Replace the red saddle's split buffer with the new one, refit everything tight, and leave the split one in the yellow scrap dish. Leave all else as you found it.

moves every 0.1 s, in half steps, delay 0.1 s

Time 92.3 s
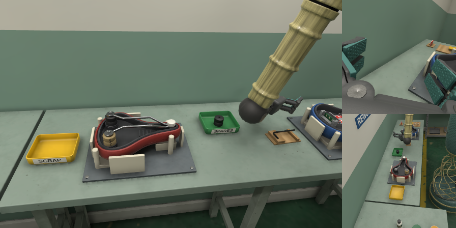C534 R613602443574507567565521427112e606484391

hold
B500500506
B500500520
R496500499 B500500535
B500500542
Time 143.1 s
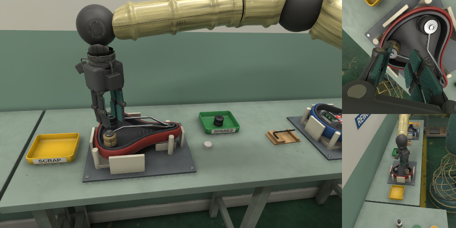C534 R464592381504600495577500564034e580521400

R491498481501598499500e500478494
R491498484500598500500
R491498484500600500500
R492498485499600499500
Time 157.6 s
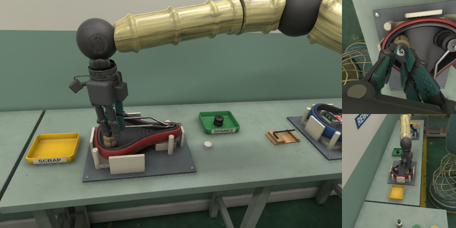C534 R466597376506600498534500594018e579524401

R494498490500600500500
R492498491501600499500
R489502494500600497500
R489500497499600499500
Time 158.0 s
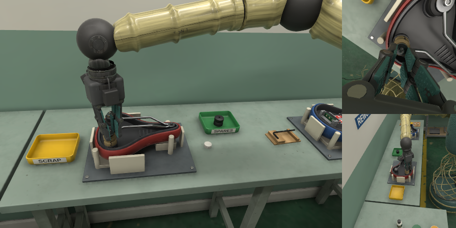C534 R464597374503600495590499544018e579521400

R489500499500600500500
R490500501500598500500e502480496
R489500502500600500500e498480494
R488502505501600499500
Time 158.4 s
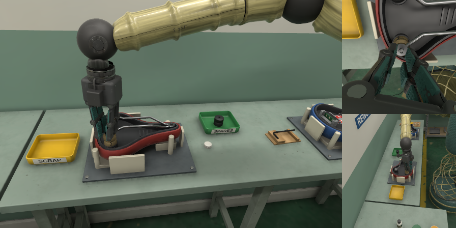C534 R462597374498600494595500470018e578516398

R491504505499598499500
R494504505500584500500
R497500503500546500500
R500502500500514500500
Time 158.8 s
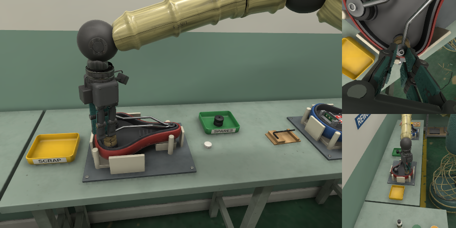C534 R460598375495600497557500418018e577510396

hold
hold
R501500499500482500482
R503500497500462500500
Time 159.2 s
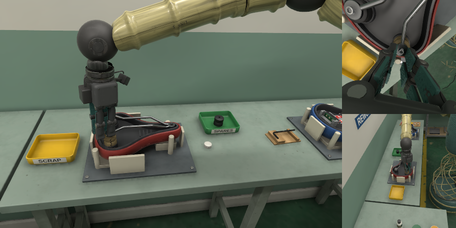C534 R460598375495600497556500417018e577509396

R506500498500434500500
R509500495500412500500
R512500495499402501500
R513500496499400501500
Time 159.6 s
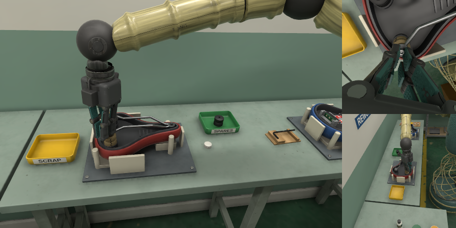C534 R461598374498600495591500458009e578513397

R513500499500400500500
R513500502501400501500
R511500503500400503500
R511500506500400500500
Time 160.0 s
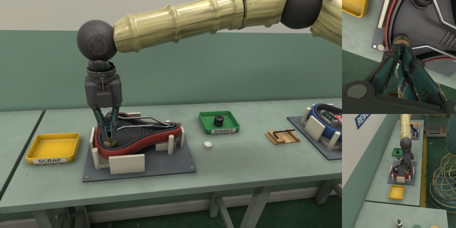C534 R464598374502600494594500534009e579519399

R509500508500400500500
R508500509500402500500
R506500510500400500500
R504500510500400503500
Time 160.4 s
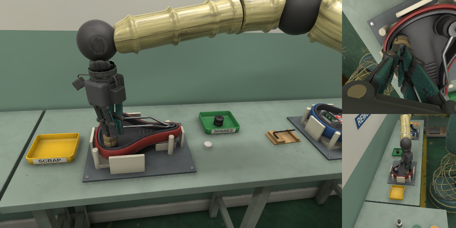C534 R466598376506600497545500589009e579523400

R502502511500400503500
R499500511500400500500
R497500511500400500500
R495502510501400501500
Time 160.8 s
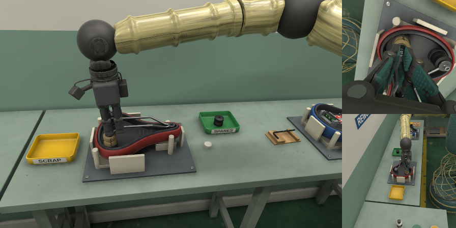C534 R466598378506600502470500595009e579526401

R494502508500400503500e501520504
R493502507499400501500
R490502506500400500500
R489502502501400501500
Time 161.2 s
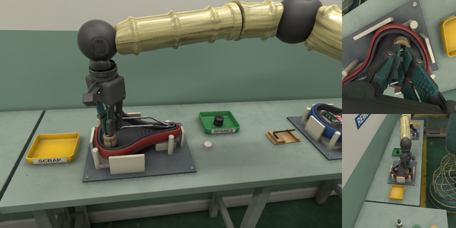C534 R464598380503600505412500548009e580529402

R487502501501400501500
R489502499500400500500
R489502497499400501500
R489502494500400503500
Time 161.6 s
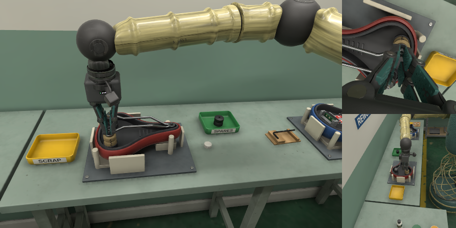C534 R462598381499600506404501473009e579531402

R491502492500400503500
R492502491501400501500
R494502490501400501500
R496502490499402501500
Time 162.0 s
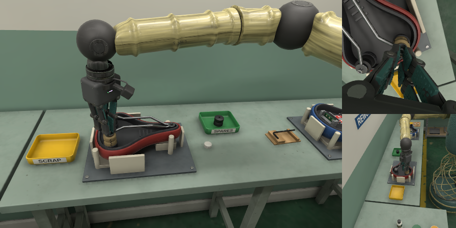C534 R460598379495600504449501414009e580533402

R498502491499430501500
R500502497500470500500
hold
hold
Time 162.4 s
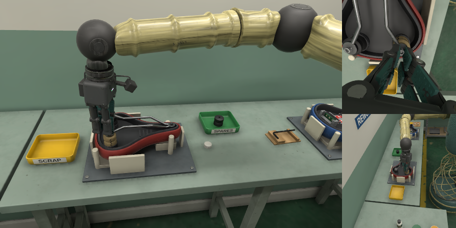C534 R459598378495600501489500401009e580535402

R501500501500518500510e501508501
R501500504500538500509
R504498507500564500500
R507494507500588500500
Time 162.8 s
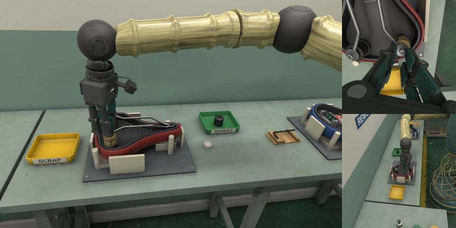C534 R459598379495600502469500405018e580535403

R507496507501598499500
R508498509500600497500
R508500506499600499500
R511500503500600500500
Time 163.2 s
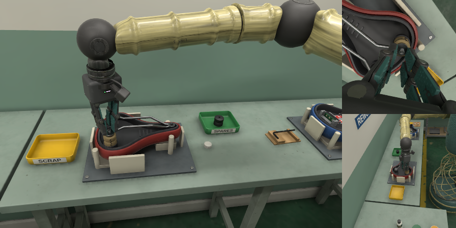C534 R461598380498600505412500452018e580531402

R513498502500600500500e499490499
R513498499499600499500e499494499
R511500498499600499500e499494499
R509500495501600499500e497492497
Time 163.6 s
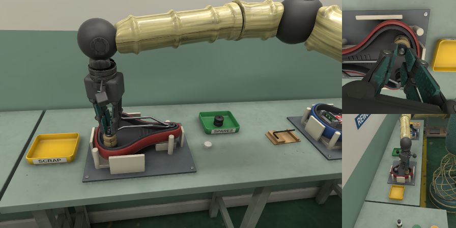C534 R464597380502600505403500526018e580529402

R509500492501600499500
R508500491499600499500
R508498491499600499500
R506498489499600499500
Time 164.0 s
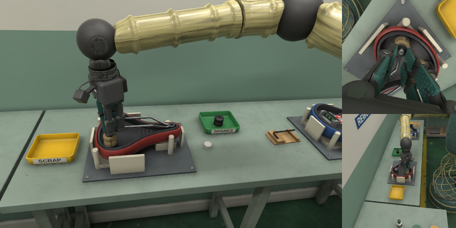C534 R466597379505600503449500586018e579527401

R503500489501600499500
R501500489501600499500
R498500489499600499500
R495500488499600499500e499496499
